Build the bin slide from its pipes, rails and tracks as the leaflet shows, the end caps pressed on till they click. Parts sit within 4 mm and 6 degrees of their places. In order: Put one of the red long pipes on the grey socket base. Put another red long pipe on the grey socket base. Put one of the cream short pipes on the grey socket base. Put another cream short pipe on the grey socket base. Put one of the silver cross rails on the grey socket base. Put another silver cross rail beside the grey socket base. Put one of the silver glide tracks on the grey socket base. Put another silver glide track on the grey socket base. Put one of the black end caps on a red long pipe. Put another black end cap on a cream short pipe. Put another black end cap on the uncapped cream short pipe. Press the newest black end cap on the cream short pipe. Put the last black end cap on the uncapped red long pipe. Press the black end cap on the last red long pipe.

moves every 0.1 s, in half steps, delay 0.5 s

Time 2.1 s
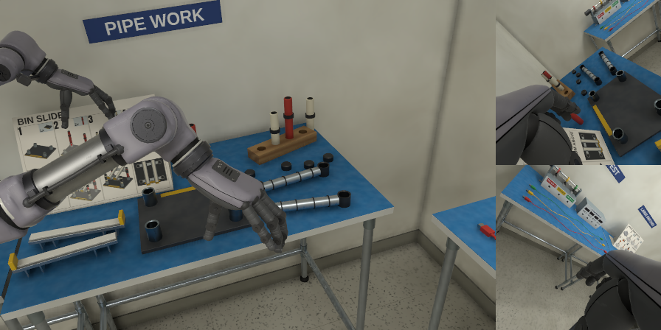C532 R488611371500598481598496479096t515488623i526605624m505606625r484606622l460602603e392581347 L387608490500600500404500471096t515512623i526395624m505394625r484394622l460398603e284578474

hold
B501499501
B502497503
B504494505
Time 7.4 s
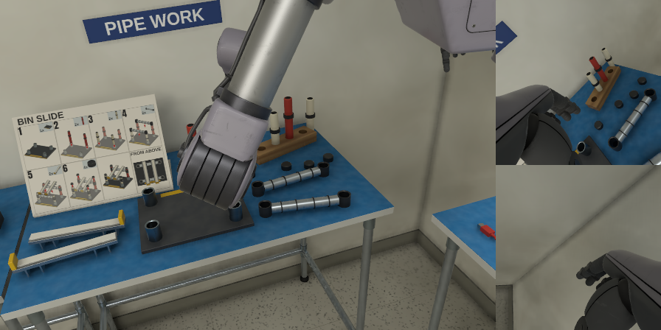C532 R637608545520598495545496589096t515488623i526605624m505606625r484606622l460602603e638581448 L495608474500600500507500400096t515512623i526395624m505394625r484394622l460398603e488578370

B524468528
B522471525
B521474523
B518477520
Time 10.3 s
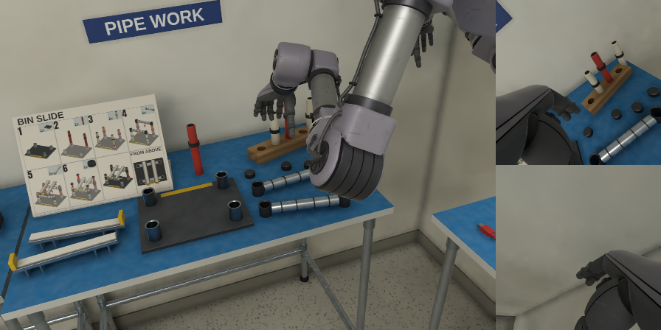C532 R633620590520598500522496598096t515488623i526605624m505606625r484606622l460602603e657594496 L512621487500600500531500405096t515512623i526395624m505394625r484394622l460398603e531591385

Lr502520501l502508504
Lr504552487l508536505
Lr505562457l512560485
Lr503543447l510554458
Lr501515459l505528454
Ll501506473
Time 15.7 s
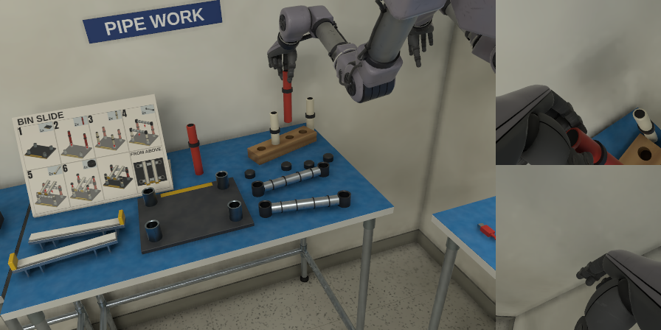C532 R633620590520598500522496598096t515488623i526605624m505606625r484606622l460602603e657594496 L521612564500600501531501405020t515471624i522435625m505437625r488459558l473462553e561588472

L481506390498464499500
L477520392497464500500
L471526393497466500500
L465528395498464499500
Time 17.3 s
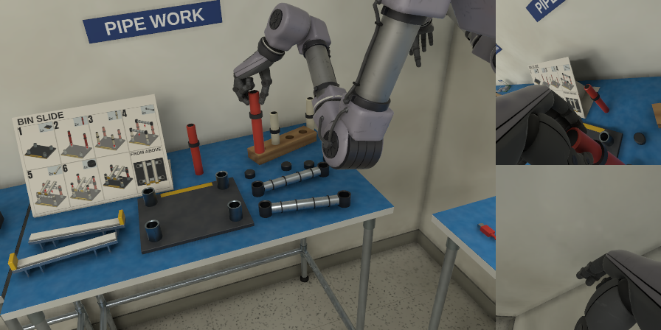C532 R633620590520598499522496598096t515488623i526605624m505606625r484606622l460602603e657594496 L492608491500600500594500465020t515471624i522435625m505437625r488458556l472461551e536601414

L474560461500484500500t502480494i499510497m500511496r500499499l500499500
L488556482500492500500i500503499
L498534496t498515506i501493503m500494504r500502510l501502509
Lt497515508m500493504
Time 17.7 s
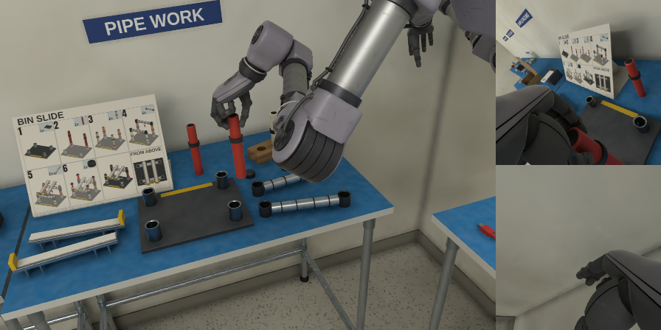C532 R633621590520598499522496598096t515488623i526605624m505606625r484606622l460602603e657594496 L479615472500600500599500488019t515470624i522436625m505437625r488458556l472461551e512580388

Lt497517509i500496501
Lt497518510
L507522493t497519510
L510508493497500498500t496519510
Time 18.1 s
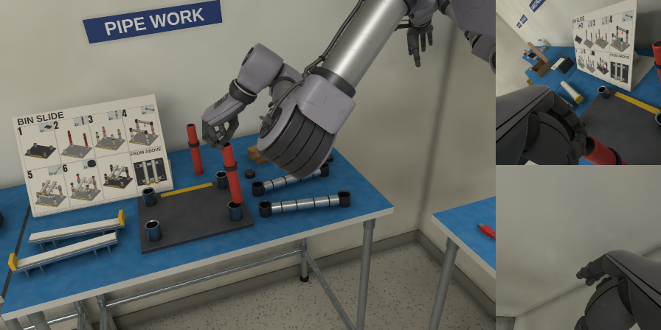C532 R632620591520598500522496598096t515488623i526605624m505606625r484606622l460602603e657593496 L474622468499600501600501496000t518447615i522439624m505446622r488458557l472461552e513578384

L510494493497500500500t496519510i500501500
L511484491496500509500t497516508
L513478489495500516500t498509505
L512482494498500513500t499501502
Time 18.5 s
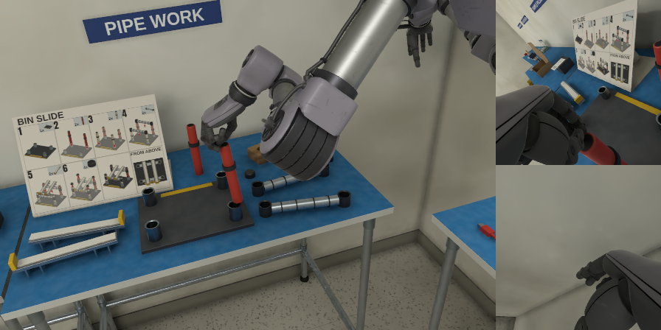C532 R632621590520598500522496598096t515488623i526605624m505606625r484606622l460602603e657594496 L474623468498600501600502496000t519443614i522434625m505440625r489460566l473463560e513579384

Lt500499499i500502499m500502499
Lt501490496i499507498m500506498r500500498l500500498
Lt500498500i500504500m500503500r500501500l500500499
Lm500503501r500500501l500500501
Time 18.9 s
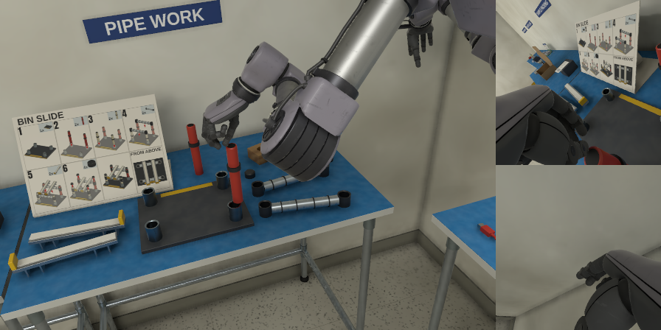C532 R633621590520598500522496598096t515488623i526605624m505606625r484606622l460602603e657594496 L476619466491600499600509496007t515460624i522435625m505440625r489460566l473463560e515580383

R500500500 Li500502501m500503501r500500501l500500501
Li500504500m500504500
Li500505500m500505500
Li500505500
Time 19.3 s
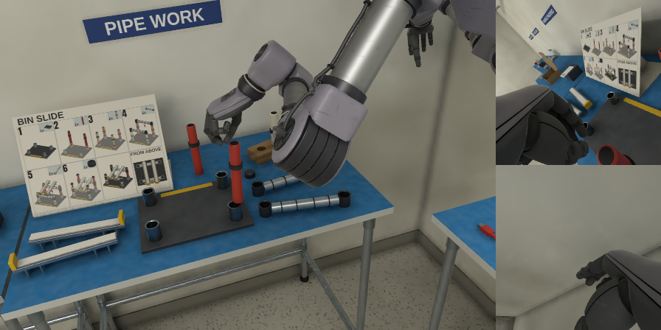C532 R633620590520598500522496598096t515488623i526605624m505606625r484606622l460602603e657594496 L476618466489599499599511496000t515454622i522440624m505444624r489460565l473462558e517582383

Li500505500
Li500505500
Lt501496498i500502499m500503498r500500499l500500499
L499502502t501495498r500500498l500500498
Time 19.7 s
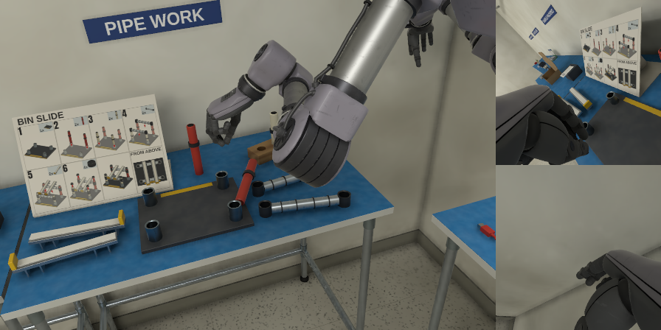C532 R633620590520598500522496598096t515488623i526605624m505606625r484606622l460602603e657594496 L476618466489599499599511496000t515457624i521443625m505447625r489460566l473462560e517582383

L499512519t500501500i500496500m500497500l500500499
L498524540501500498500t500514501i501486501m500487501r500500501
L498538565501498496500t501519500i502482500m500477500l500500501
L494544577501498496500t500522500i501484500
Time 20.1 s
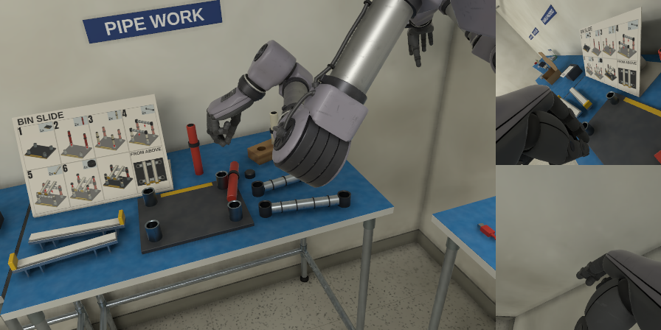C532 R633620590520598500522496598096t515488623i526605624m505606625r484606622l460602603e657594496 L476618466489599499599511496000t515458625i521447626m505449626r489460566l473462559e517582383

L497550586501500496500i501489499m500487499l500500501
L498550585501500496500
L495550585m500498500
L495550585502500497500
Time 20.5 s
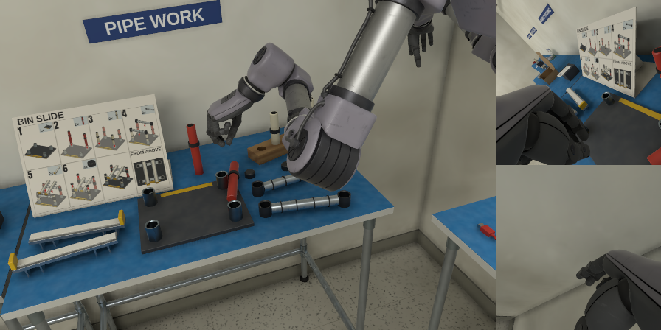C532 R633620590520598500522496597096t515488623i526605624m505606625r484606622l460602603e657594496 L476622473491600499600509497016t515467625i522435626m505438626r489460566l473462558e526592394

L496550584501498496500
L493552584501498496500
L493552584
L494554580502500497500
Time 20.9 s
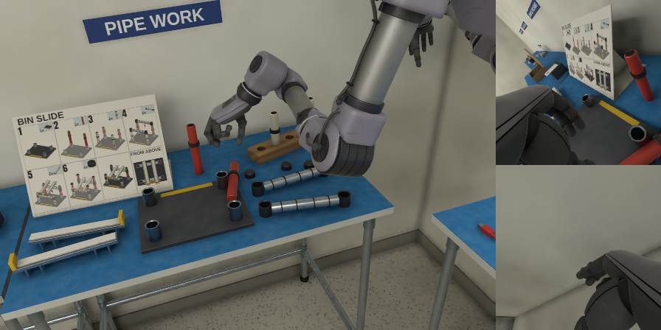C532 R633620590520598500522496597096t515488623i526605624m505606625r484606622l460602603e657594496 L475633492494600499600505497042t515481625i523424625m505425625r489460566l473462559e537601418

L496564566
L495572548501498498500
L498568526501498498500
L497554510
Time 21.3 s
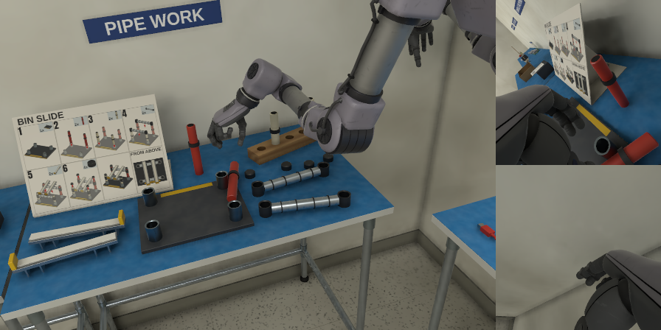C532 R633620590520598500522496597096t515488623i526605624m505606625r484606622l460602603e657594496 L474644510498600499600502498043t515482625i523424625m505425625r489460566l473462559e541600438

L497532500
hold
hold
hold
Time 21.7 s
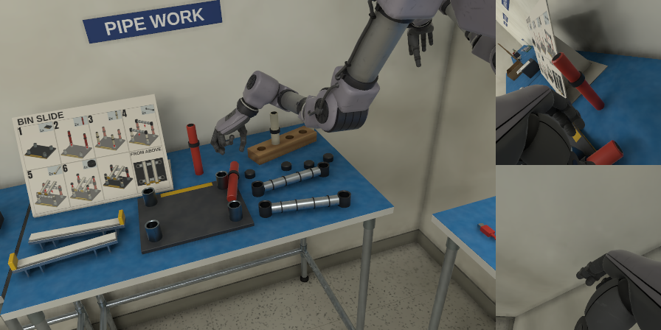C532 R633620590520598500522496597096t515488623i526605624m505606625r484606622l460602603e657594496 L474658522500600500600500498043t515482625i523424625m505425625r489460566l473462559e541596452

hold
hold
L500526500t500495499i500502500m500503500
L499550502t500493499i500504500m500505500
L500552500t500494500
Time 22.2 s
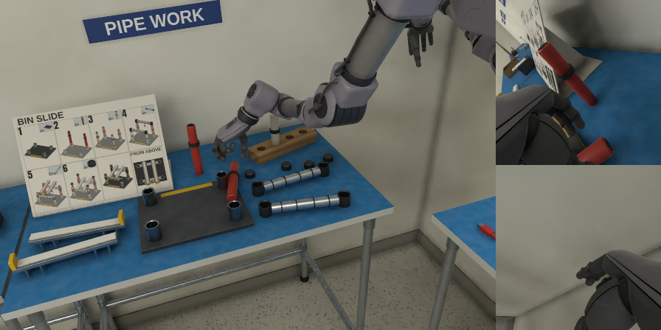C532 R633620590520598500522496598096t515488623i526605624m505606625r484606622l460602603e657594496 L474662522500600500600500498043t515482625i523424625m505425625r489460566l473462559e541596453

L499538502i500504500m500505500
L500522500t500497500i500503500m500505500
Lt500496500i500503500
Lt500496500i500503500m500505500
Lt500501500i500503500m500499500
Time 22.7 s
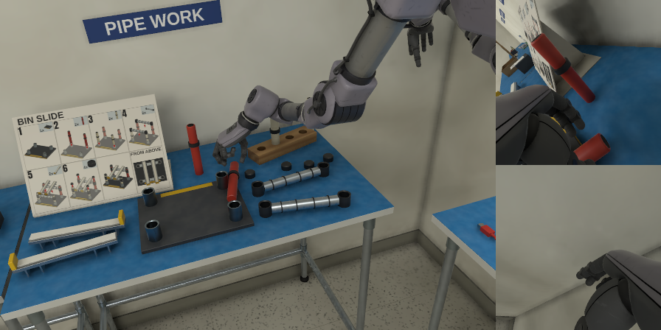C532 R633620590520598500522496598096t515488623i526605624m505606625r484606622l460602603e657594496 L474669522500600500600500498035t515477624i523426625m505428625r489460566l473462559e541594457

Li500503501m500499500
Li500503501m500499500
Li500504500
Li499507500
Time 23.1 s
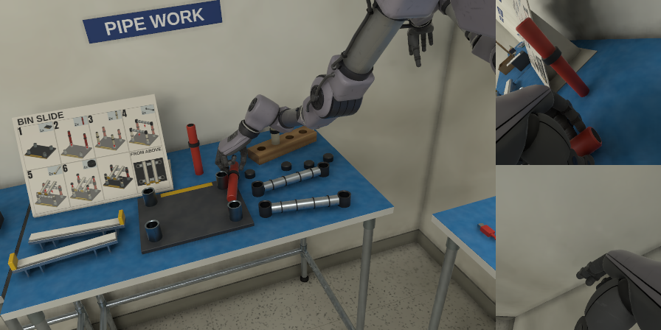C532 R633620590520598500522496598096t515488623i526605624m505606625r484606622l460602603e657594496 L474673522500600500600500498027t515474624i523430625m505433625r489460566l473462559e540593458

Lt500499500i500502500m500501500
Lt501493499i500503499m500503499r500500499
L500496500t501488497i500504498m500505498r500500497l500500497
L499476494t501490498i500504498
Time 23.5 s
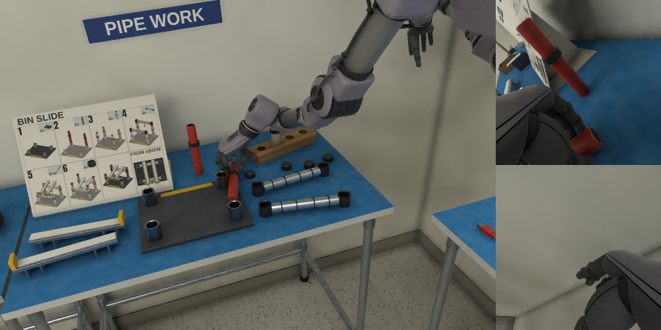C532 R633620590520598500522496598096t515488623i526605624m505606625r484606622l460602603e657594496 L474673522500600500600500498028t515475624i522433626m505432625r489460566l473462559e540593458

L499452487t501493499i500505499r500500497
L500438480t501494499m500502499r500500497l500500498
L500434473t501495499m500502500l500500498
L499436467i500504499m500501500r500499497
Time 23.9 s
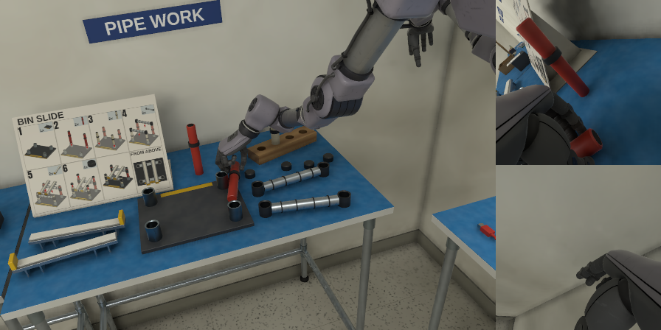C532 R633620590520598500522496598096t515488623i526605624m505606625r484606622l460602603e657594496 L474673522500600500600500498025t515475624i522435626m505434625r489460566l473462559e540593458

L498440462l500499499
L498444454t500495499
L499448447
L499456443
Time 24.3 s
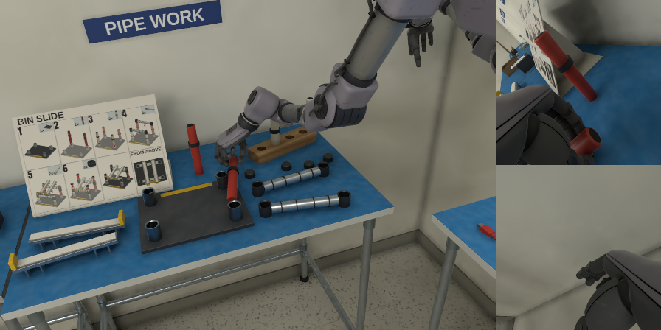C532 R633620590520598500522496598096t515488623i526605624m505606625r484606622l460602603e657594496 L474662519500600500600500498024t515474624i522435626m505435624r489460562l473462556e541598448

L497464439r500500501
L498470434
L500476431t501496499
L500484428
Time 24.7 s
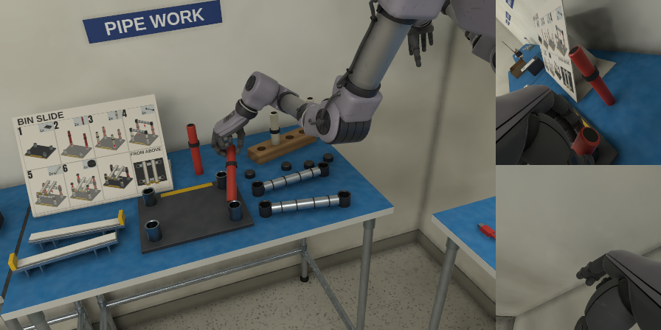C532 R633620590520598499522496598096t515488623i526605624m505606625r484606622l460602603e657594496 L473650510500600501600500498024t515474624i522435626m505435625r488459559l473462554e540601436

L499490430
L499494437
L499500447
L499502470
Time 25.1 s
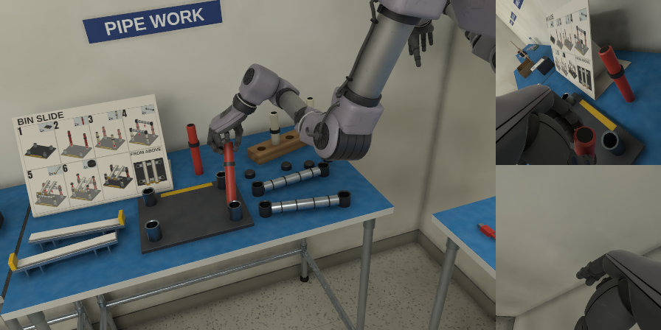C532 R633620590520598500522496598096t515488623i526605624m505606625r484606622l460602603e657594496 L473642496500600501600500498023t515474624i522435626m505435625r488459560l473462554e536601421

Lt500497500i500503499
Lt500499500i500501500
L499498502t500501500i500499500
Lm500499500
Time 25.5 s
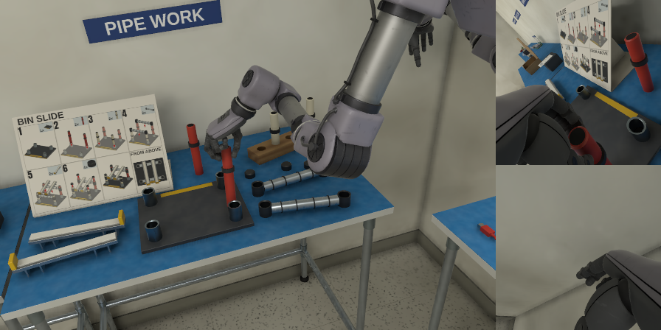C532 R633620590520598499522496598096t515488623i526605624m505606625r484606622l460602603e657594496 L473639482500600500600500498023t515474624i522435626m505435625r488459560l473462554e531598405

Lt500501500i500499500m500498500
Lt500501500i500499500
Lt500503500i500497500m500496500
Lt500507500i501492500m500493500r500500502l500500502
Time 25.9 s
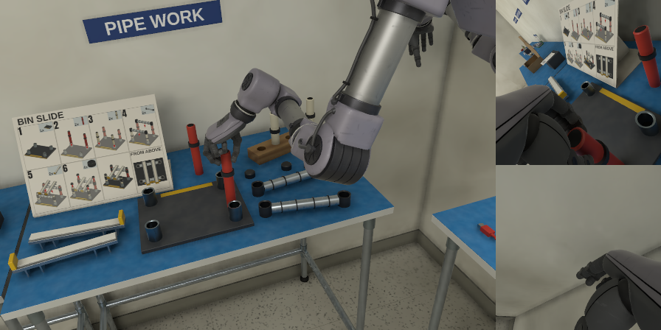C532 R633620590520598500522496598096t515488623i526605624m505606625r484606622l460602603e657594496 L473640480500600500600500498024t514474624i522435626m505435625r488459560l473462554e530597403

Li501491500m500492501r500501504l500501503
Lr500501504l500501504
Lm500497500r500501503
Lr500500502l500500502
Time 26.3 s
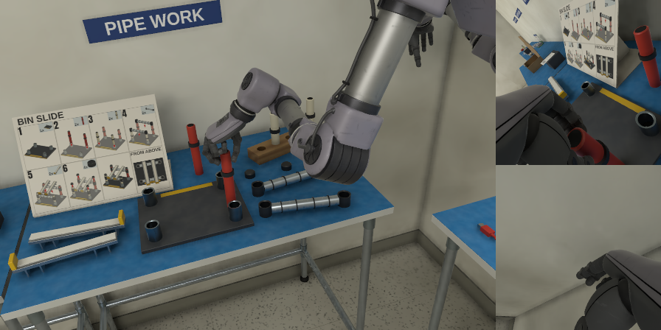C532 R633620590520598500522496598096t515488623i526605624m505606625r484606622l460602603e657594496 L473639480500600500600500498027t514475624i522434626m505433625r488459560l473462554e530597403

Lm500499500
Lt501500500r500500501
hold
L500498500
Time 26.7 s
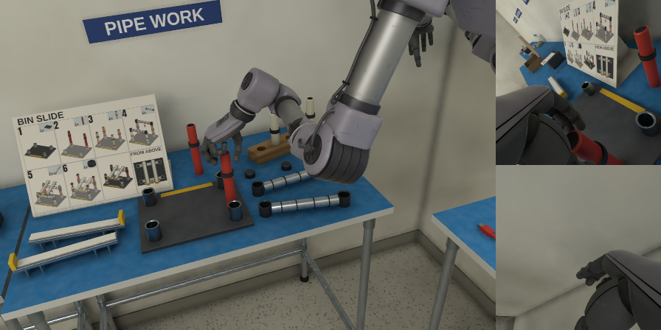C532 R633620590520598500522496598096t515488623i526605624m505606625r484606622l460602603e657594496 L473639480500600500600500498042t514482624i523425626m505425625r489460564l473462558e530597403

hold
L500500500
hold
hold
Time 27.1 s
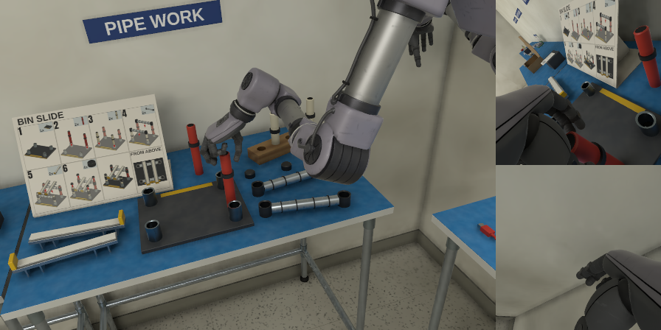C532 R633620590520598500522496598096t515488623i526605624m505606625r484606622l460602603e657594496 L473639480500600500600500498043t515482624i523424626m505424625r489460566l473462559e530597403

Li500501500
L502500501t500497500i500505500m500504500
Lt500495500i499506500m500505500
L502502501i499506500m500505500
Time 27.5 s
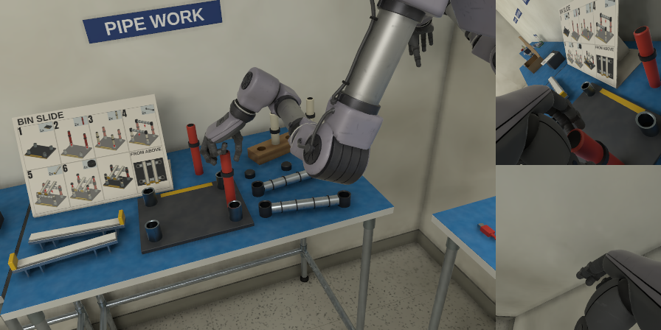C532 R633620590520598500522496598096t515488623i526605624m505606625r484606622l460602603e657594496 L473639480500600500600500498043t515482624i523424626m505424625r489460566l473462559e530597403

Lt500496500i499507500m500505500
L503502500t500497500i499507499m500505500
Lt500497500i499507499m500505500
Lt500496500i499506500m500505500
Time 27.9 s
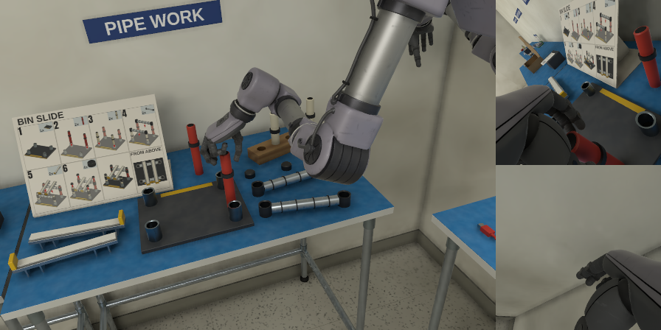C532 R633620590520598500522496598096t515488623i526605624m505606625r484606622l460602603e657594496 L473639480500600500600500498039t515481624i523427626m505426625r489460566l473462559e530597404

Lt500496500m500505500
Lt500496500i500505500m500505500
Lt500496499i500502499m500502499
Lt501488497i500506498m500505498r500500498l500500498
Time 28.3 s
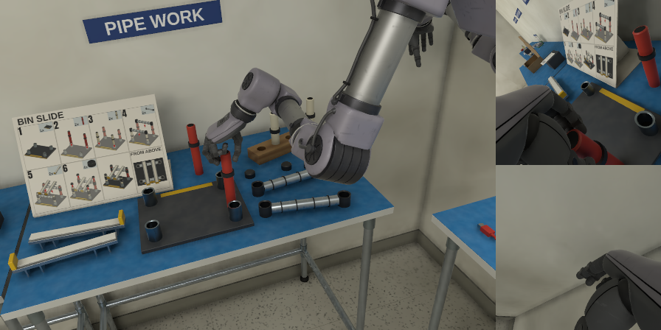C532 R633620590520598500522496598096t515488623i526605624m505606625r484606622l460602603e657594496 L473639480500600500600500498027t515476624i522435625m505433625r489460566l473462559e531597404

Lt502479494i499508497m500508496r500500497
L499496502t502479493i499510496m500510495l500500497
L500478500t501478493i499512496m500511495r500500497
L500456500t501479494r500500497l500500498
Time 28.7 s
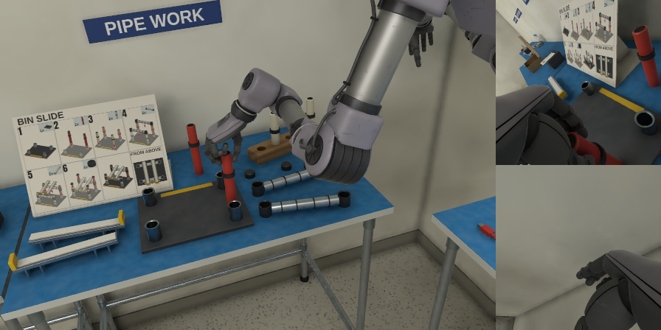C532 R633620590520598500522496598096t515488623i526605624m505606625r484606622l460602603e657594496 L473639480500600500600500498022t515475625i522440626m505437626r489460566l473462559e531597404

L498442496l500500498
L500436490r500500497l500500498
L504438461500502500500
L508454434500504500500r500499497l500499498
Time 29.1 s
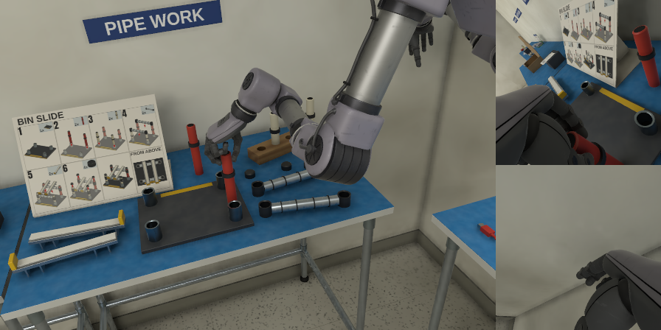C532 R633620590520598500522496598096t515488623i526605624m505606625r484606622l460602603e657594496 L473638480500600500600500498019t515472624i522440625m505437625r489460563l473462556e530597403

L510486435
L508514461
L506518485t503479493r500499499l500499498
L502508494
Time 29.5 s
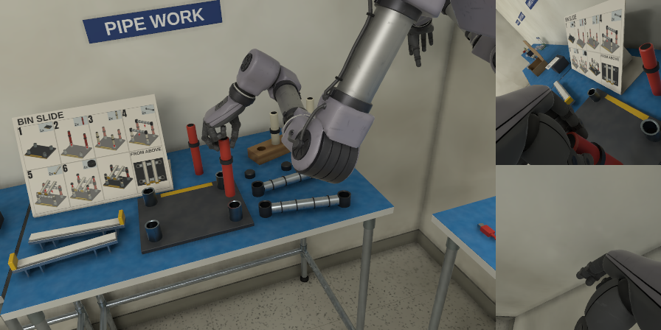C532 R633620591520598500522496598096t515488623i526605624m505606625r484606622l460602603e657594496 L474625477500600501600500498019t515473624i522441625m505437625r489460559l473462554e522591397

hold
Lr500499499l500499499
hold
L499504502502500497500
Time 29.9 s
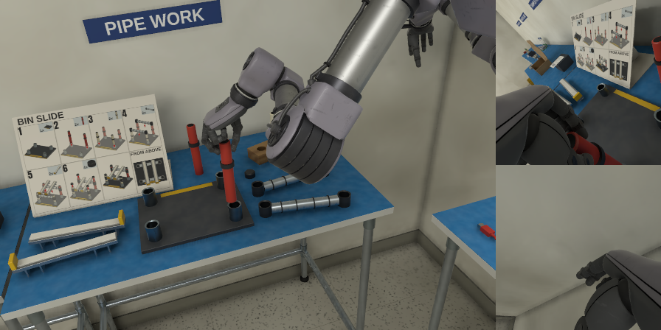C532 R633620590520598500522496598096t515488623i526605624m505606625r484606622l460602603e657594496 L475625467500600501600500497019t515473624i522441625m505437625r488459557l473461552e515581384

L499508504505500494500
L499510504
L500512503
L502516501
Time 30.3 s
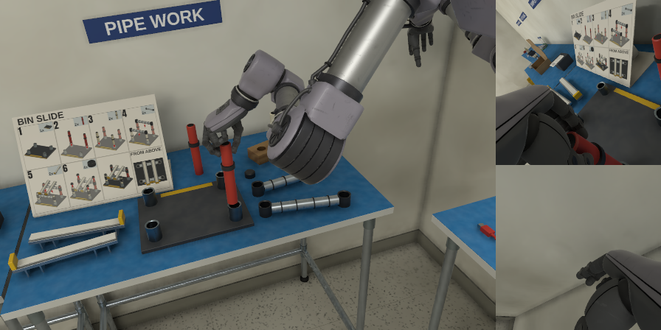C532 R633620590520598500522496598096t515488623i526605624m505606625r484606622l460602603e657594496 L475625467500600500600500497019t515472624i522441625m505437625r488458556l472460551e515581384

L500522500
L500540500
L500556500
L500550500
